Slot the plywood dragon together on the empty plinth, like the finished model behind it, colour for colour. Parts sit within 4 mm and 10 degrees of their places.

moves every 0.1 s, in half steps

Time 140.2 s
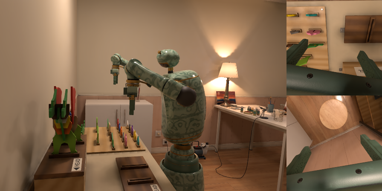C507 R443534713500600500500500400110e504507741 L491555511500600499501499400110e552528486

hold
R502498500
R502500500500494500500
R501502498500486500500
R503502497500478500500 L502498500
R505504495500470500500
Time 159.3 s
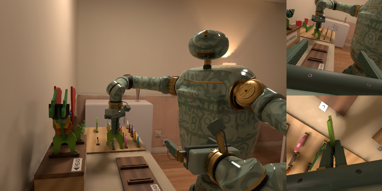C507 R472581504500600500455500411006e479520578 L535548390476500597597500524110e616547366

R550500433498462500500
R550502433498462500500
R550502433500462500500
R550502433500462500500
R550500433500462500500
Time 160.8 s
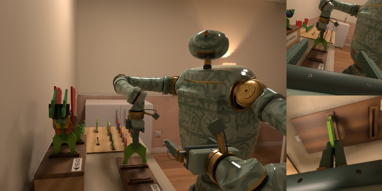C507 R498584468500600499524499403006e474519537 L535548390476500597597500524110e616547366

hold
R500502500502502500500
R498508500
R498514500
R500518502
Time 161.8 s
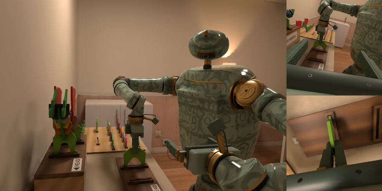C507 R497589468500600500523500403006e474522536 L535548390476500597597500524110e616547366

hold
hold
R500502502
R500500500500500500514
hold
hold
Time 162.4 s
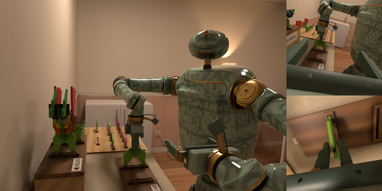C507 R497589468500600500523500403020e474522536 L535548390476500597597500524110e616547366

hold
R502498501
hold
hold
hold
R500468500
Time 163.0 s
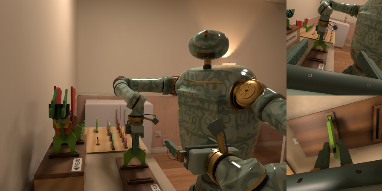C507 R497589469500600500523500403020e474522536 L535548390476500597597500524110e616547366

R497440507500502500500
R481446540500512500500
R461470577500526500500
R449486596500532500500e499500609
R447490599502532500500
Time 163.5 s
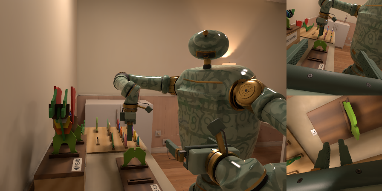C507 R489579484500600499505499400020e473517552 L535548390476500597597500524110e616547366

R449494598502534500500
R449498598502534500500
R447500599500532500500
R447502599500532500500
R449502598502534500500
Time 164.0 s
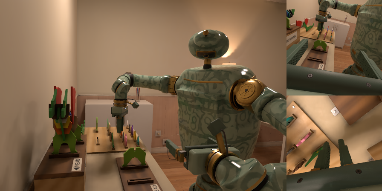C507 R475578510501600499475499403020e480517580 L535548390476500597597500524110e616547366

R449502598502534500500
R449502598502532501500
R449502598502532501500
R447502597500534500500
R447502597500534500508
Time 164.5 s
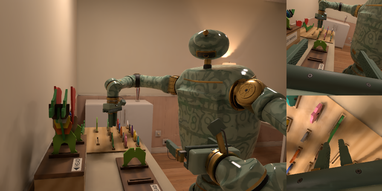C507 R462579536501600499447500415022e493519599 L535548390476500597597500524110e616547366

R447502599502532501500
R447502599502532501500
R449502596500532500500
R449502596500532500500
R447502597502534501500
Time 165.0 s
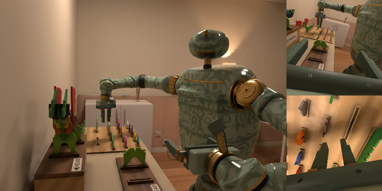C507 R448580561501600499425500434028e502520609 L535548390476500597597500524110e616547366

R447502599502534501500
R449502596502532500500
R449500596500532500500
R447500597500532502500
R447502599502534501500
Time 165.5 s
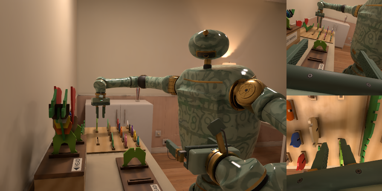C507 R435580587501600499409500460028e504521610 L535548390476500597597500524110e616547366

R447502597502534501500
R451502590502530501500
R468504557502518501500
R486506520
hold
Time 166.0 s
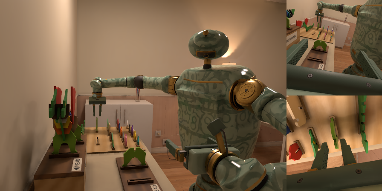C507 R427582603501600499403500476028e499521606 L535548390476500597597500524110e616547366

hold
hold
hold
R500516500
R500532498498502500500
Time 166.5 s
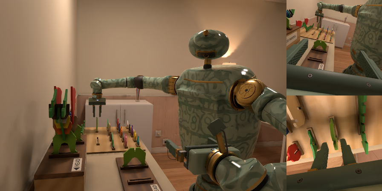C507 R426584602500600499403500476028e499521605 L535548390476500597597500524110e616547366

R500536498
R500532500
R502520500
R502510500
hold
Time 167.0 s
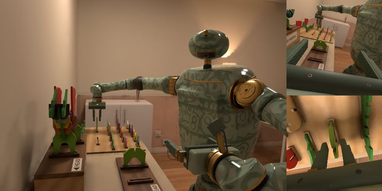C507 R426590602500600499403500477028e498523605 L535548390476500597597500524110e616547366

hold
R500500500500498502472
hold
R502500500500500500500
Re498492499
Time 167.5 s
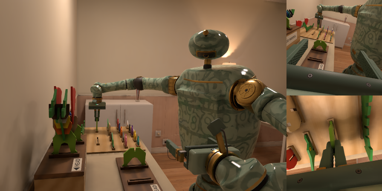C507 R426590602500600499403499477005e498523605 L535548390476500597597500524110e616547366

hold
R500498502
hold
hold
hold
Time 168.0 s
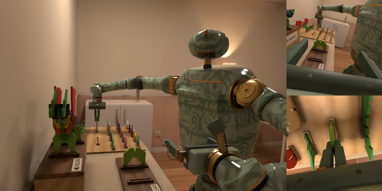C507 R426590602500600499403500477005e498522605 L535548390476500597597500524110e616547366

R500476500
R504456493500498500500
R521454460500490500500
R537464423500480500500
R547468405500474500500
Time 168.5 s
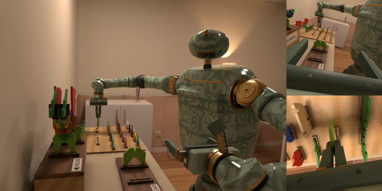C507 R431581592499600499406499467006e502520608 L535548390476500597597500524110e616547366

R548470400500472498500
R551470402500472498500
R550472400500472498500
R548470400498472499500
R548470400498472499500
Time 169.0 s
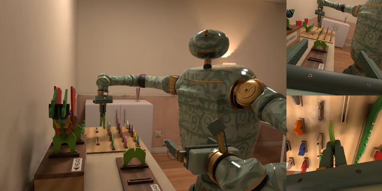C507 R444573566499600499417499445006e503519609 L535548390476500597597500524110e616547366

R549470402500472498500
R551472402500472498500
R550474400500472498500e469484472
R550476400498474500500e465480465
R550480398500472500500
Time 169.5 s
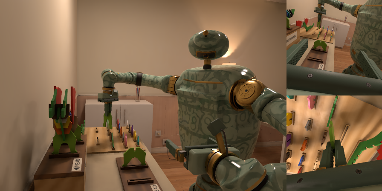C507 R456566540499600500433499426006e496516603 L535548390476500597597500524110e616547366

R550484398500472498500
R550486398500472498500
R550488400498472499500
R550490400498472499500
R550490400500472498500
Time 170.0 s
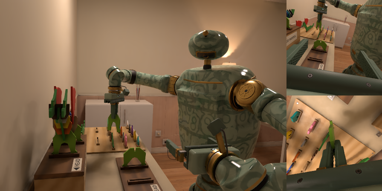C507 R469563513500600500454500411006e484512587 L535548390476500597597500524110e616547366

R550490398500472500500
R550490398498472500500
R550490398498472500500
R550490398498472499500
R550494398500472498500
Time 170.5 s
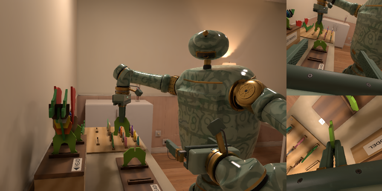C507 R482561487500600500478500402006e475509561 L535548390476500597597500524110e616547366

R550500400500472500500
R550508400498472500500
R550516400498472500500
R547528403498472499500
R546540407498474499500
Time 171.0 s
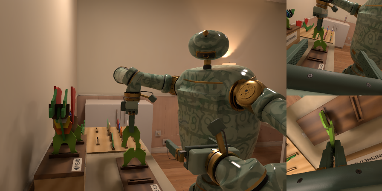C507 R495565461501600500503500400006e475509533 L535548390476500597597500524110e616547366

R543554412498476500500
R540566419498476500500
R537570421498478500500
R534568428498480500500e534548426
R522550454498488500500
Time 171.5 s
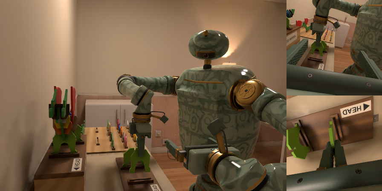C507 R505582440501600501523501403006e482518510 L535548390476500597597500524110e616547366

R508528482
hold
R499502502500500500500
hold
hold
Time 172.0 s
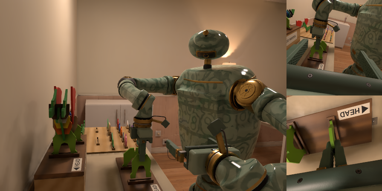C507 R505584439501600500523500403006e484521508 L535548390476500597597500524110e616547366

hold
hold
hold
R499500502
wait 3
R502500500500498500500
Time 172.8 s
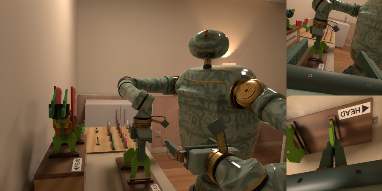C507 R505584440501600500523500403006e483521509 L535548390476500597597500524110e616547366

R502504500
R502512501
R502518501498500500500
R500516502
R500514500
